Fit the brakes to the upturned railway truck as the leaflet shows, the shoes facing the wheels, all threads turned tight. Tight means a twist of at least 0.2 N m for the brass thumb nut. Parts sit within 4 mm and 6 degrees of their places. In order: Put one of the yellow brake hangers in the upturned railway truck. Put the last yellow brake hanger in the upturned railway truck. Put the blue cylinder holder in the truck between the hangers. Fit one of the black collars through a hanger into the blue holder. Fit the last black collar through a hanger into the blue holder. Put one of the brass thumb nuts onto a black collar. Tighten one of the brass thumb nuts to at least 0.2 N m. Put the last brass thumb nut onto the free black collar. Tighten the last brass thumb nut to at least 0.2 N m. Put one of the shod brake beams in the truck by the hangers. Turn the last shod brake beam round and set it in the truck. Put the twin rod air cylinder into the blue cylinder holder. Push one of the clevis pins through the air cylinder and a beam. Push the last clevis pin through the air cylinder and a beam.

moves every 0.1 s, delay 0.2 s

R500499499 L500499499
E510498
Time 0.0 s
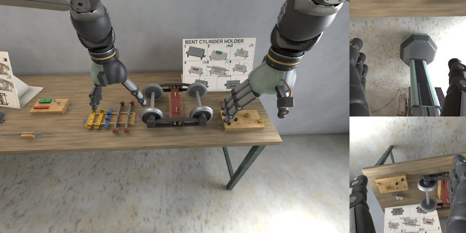C549 R553583326501600500400501504126t500425645i523574647m500574647r477574647e611501279 L457591344499600500600501495126t500576645i523426647m500426647r477426647e403500295 E503549

E535493
E565488
E585484
E584485
E560489
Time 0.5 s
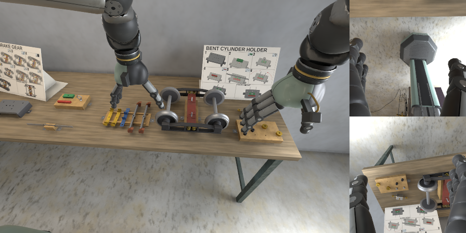C547 R568583315501600500402501521126t500425645i523574647m500574647r477574647e617502260 L476592350499600500598501479126t500576645i523426647m500426647r477426647e415501309 E512547

hold
hold
hold
hold
hold
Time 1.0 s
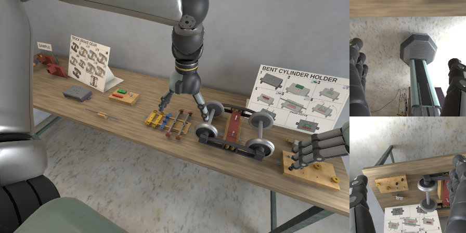C544 R588584294501600500411501545126t500425645i523574647m500574647r477574647e621503228 L508593351499600500589501454126t500576645i523426647m500426647r477426647e439502328 E527544

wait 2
B504500500
B512500501
B523500501
B532500502
B540500502
